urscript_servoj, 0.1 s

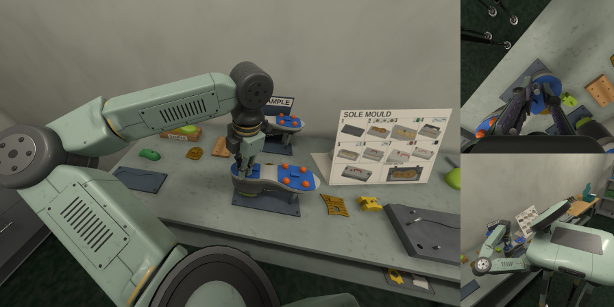R joints -50 108 61 130 58 99 -19, 515 -112 991, 0 0 -100, 93 37 0, 18. Torso joints 617. Base. Head -12 45. Camera 236 -17 1350, 69 -15 -71, -21 -98 0
servoj([-0.8734, 1.8870, 1.0706, 2.2668, 1.0064, 1.7242, -0.3318])
rq_move(217)
set_torso([0.617])
set_base([0.000, 0.000, 0.0000])
set_head([-0.2079, 0.7845])

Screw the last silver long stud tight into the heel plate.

servoj([-0.8469, 1.8389, 1.0512, 2.2673, 1.0266, 1.7702, 0.1367])
rq_move(255)
set_base([0.000, 0.000, 0.0001])
set_head([-0.2105, 0.7839])
